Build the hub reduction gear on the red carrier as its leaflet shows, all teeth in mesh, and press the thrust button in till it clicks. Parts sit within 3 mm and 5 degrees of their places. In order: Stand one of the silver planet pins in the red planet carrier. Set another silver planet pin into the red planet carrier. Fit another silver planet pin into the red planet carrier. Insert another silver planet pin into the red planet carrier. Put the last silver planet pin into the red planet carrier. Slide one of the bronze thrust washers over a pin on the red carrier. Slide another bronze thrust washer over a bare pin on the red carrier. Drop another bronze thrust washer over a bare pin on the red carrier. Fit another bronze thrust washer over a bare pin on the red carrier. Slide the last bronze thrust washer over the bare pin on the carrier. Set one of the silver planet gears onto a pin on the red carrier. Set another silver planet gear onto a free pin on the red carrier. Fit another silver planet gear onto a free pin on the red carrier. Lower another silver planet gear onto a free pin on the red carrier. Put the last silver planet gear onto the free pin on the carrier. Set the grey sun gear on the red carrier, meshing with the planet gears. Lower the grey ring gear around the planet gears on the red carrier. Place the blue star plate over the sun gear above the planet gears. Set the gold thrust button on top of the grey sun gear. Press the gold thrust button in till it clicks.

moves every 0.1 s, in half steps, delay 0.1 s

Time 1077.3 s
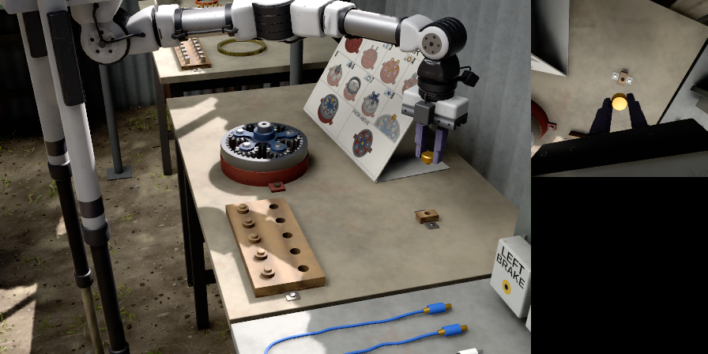C530 R573647526501600500571499429027e503594581

R409484568501500502500
R401500571
R401502571
R401502571
R403502571
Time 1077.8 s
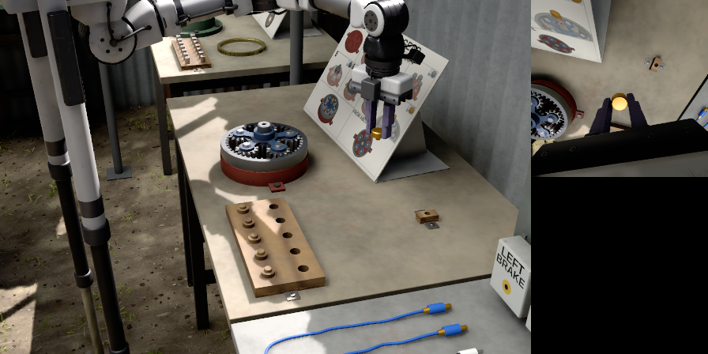C530 R550643543501600500571499429027e498588613

R403502571
R401502571e447504594
R401502571e441504590
R403502571
R403502571
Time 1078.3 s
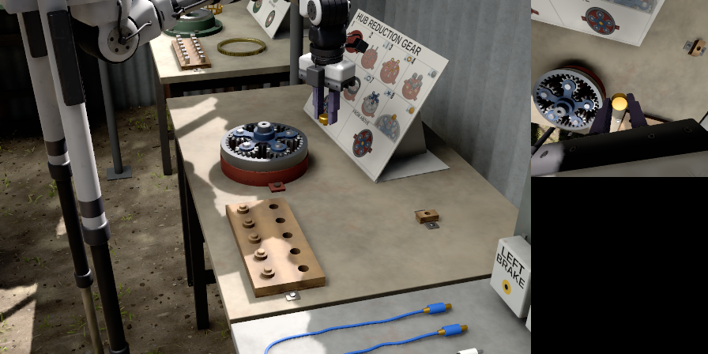C530 R525643561501600500571499429027e484587638

R403502571
R407502569
R412504565
R426508553499500503500
R443512540
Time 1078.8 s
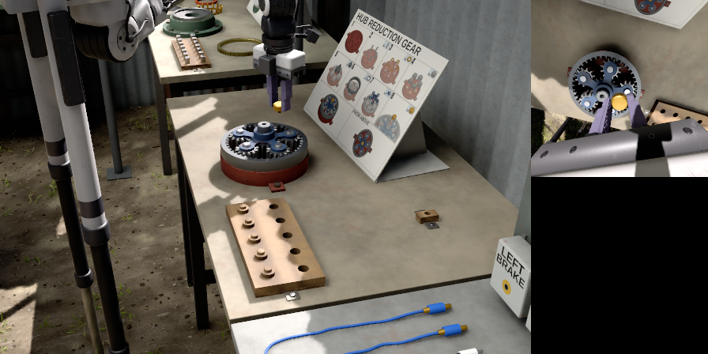C530 R502644578501600500571499429027e464587658

R465516525
R482516514
R493510505
hold
hold
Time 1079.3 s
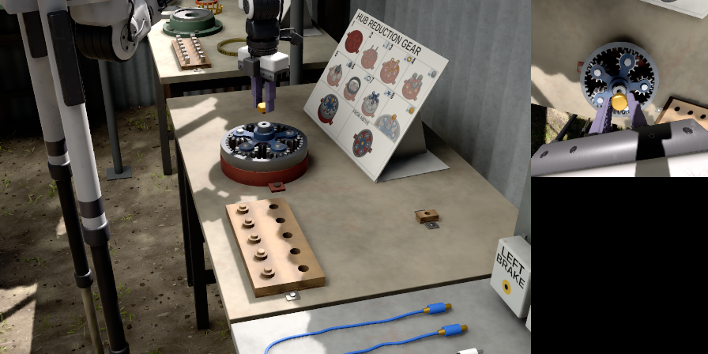C530 R495647583500600500571500429027e456589664

R500512500
R501524502
R501534502
R501536502
R500530500503500501500
R500520500
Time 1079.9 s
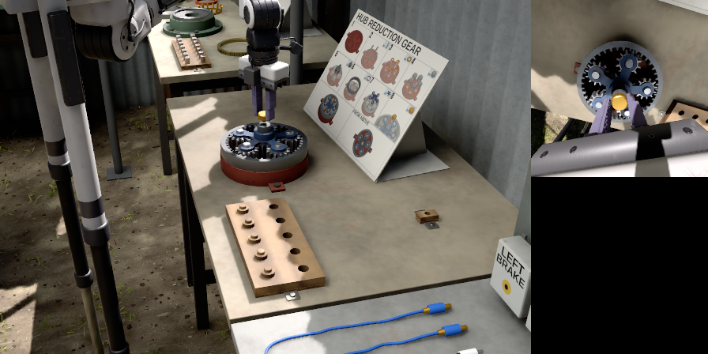C530 R495653583500600500571500429027e456592664

hold
hold
hold
R500502500500500500517
hold
hold
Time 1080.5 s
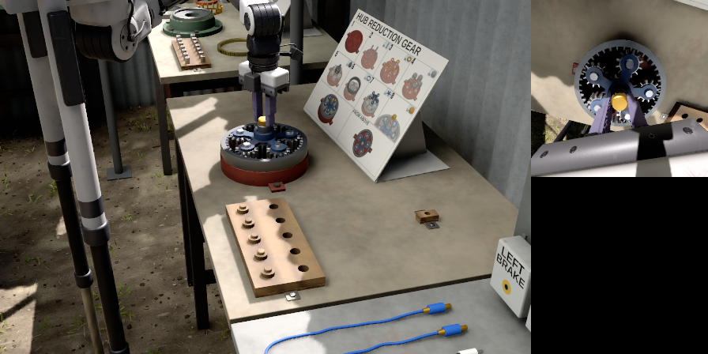C530 R495655583500600501571501429027e457593664

hold
R500500500
hold
R500496500
R500486500
R500480500
R498480501
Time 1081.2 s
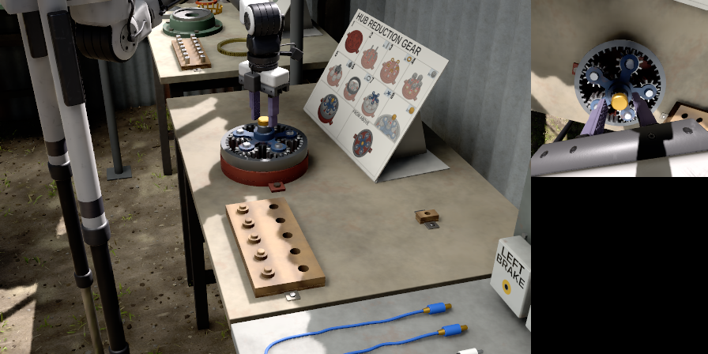C530 R495655583500600501571501429044e457592664

R498486501
hold
hold
R500500500500500500460
R500500500500500500460
R500500500500500500460
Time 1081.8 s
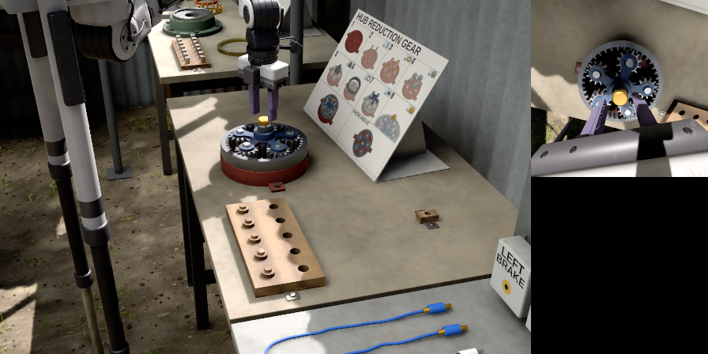C530 R495652583500600501571501429044e456591664

R500500500500500500460
hold
hold
hold
R500506500
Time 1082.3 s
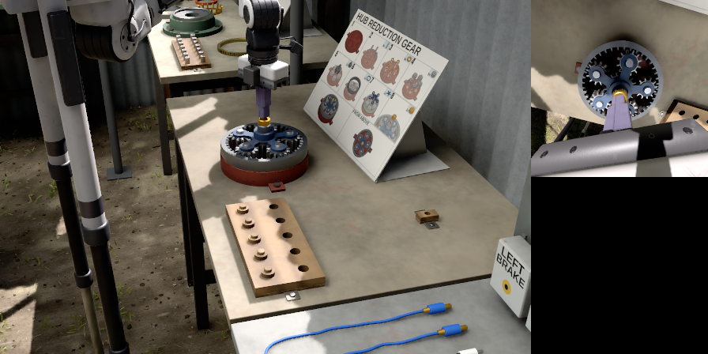C530 R495652583500600501571501429000e456591664

R500514500
R500518500
R500520500
R500526500
R500532500
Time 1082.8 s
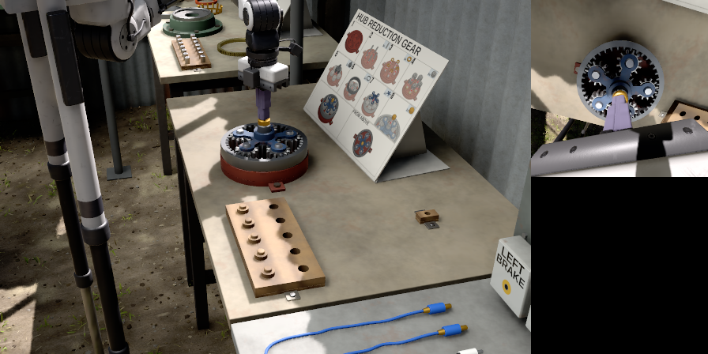C530 R495653583500600501571500429000e456591664

R501536502
R501538502
hold
hold
R500504500500500500510
R498466501500500500540
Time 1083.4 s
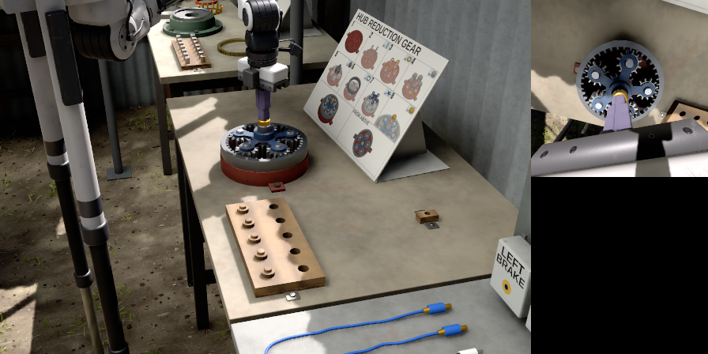C530 R495653583501600500571500429000e456592664

R493424498499500498540
R483396496499500498540
R474408493500500500540
R471432492501500502540
R474456493501500502540
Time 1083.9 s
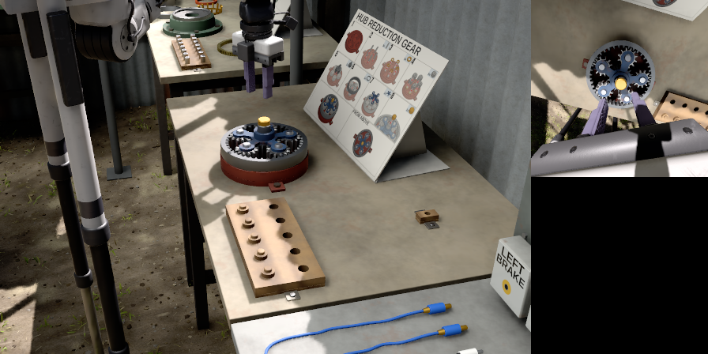C530 R492636582501600500571499429049e453583663

R481474495500500500540
R488488498500500500532
hold
hold
hold
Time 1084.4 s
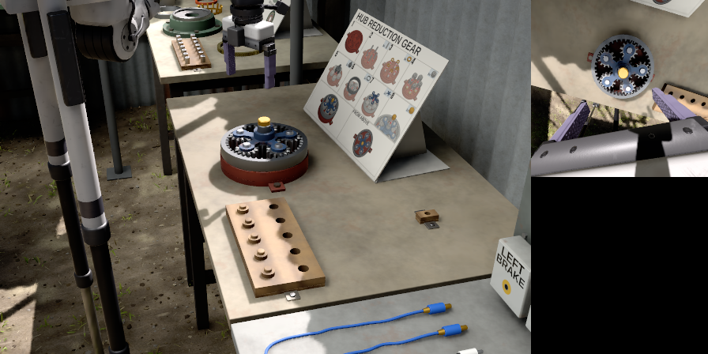C530 R488630581501600500571499429110e452580663

hold
hold
hold
hold
hold
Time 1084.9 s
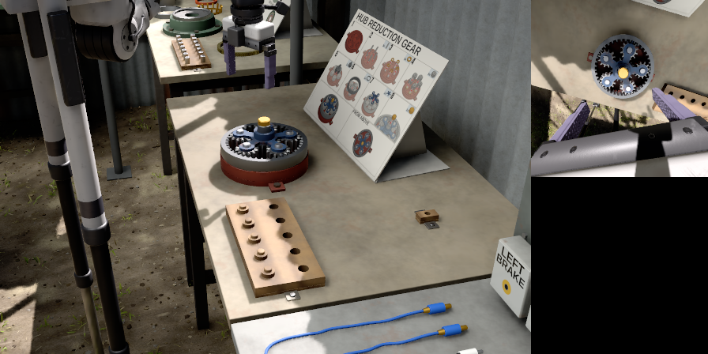C530 R488630581501600500571499429110e452580663

hold
hold
hold
hold
hold
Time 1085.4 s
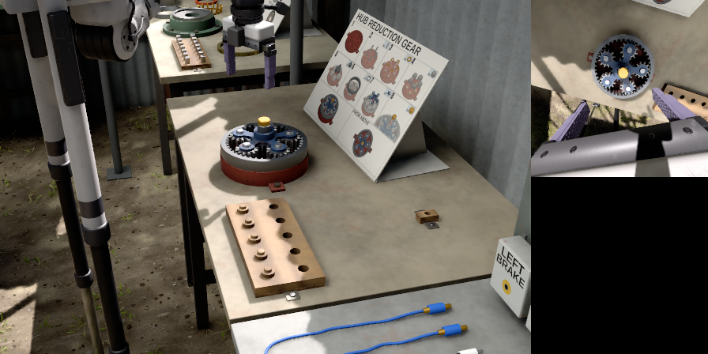C530 R488630581501600500571499429110e452580663

done
